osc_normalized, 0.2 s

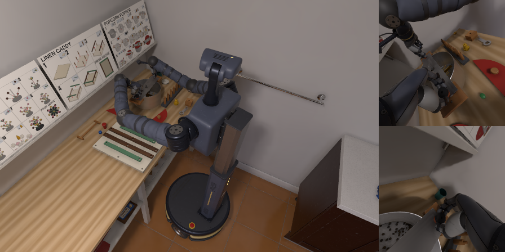R 702 -284 999, 0 -1 -100, 57 -82 1, 20, tips 14 29 124, 24 65 125, 6 64 125, -10 43 56, -22 42 51. L 635 -37 999, 0 0 -100, -8 100 0, 21, tips 15 -28 124, 24 -63 125, 7 -65 125, -10 -43 56, -22 -42 51. Base. Camera -334 761 2090, 36 -56 -75, -79 -60 7

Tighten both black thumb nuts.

[0.002, 0.002, -0.001, 0.000, 0.000, 0.040, 0.84, -0.024, -0.145, 0.056, 0.015, 0.073, 0.025, 0.001, 0.066, 0.027, 0.000, 0.000, 0.000, 0.000, 0.000, 0.000, 0.000, 0.000, 0.000, -0.001, -0.001, 0.041, 0.84, 0.009, 0.090, 0.028, 0.008, -0.043, 0.012, -0.001, -0.059, 0.023, 0.000, 0.000, 0.000, 0.000, 0.000, 0.000, 0.000, 0.000, 0.000]
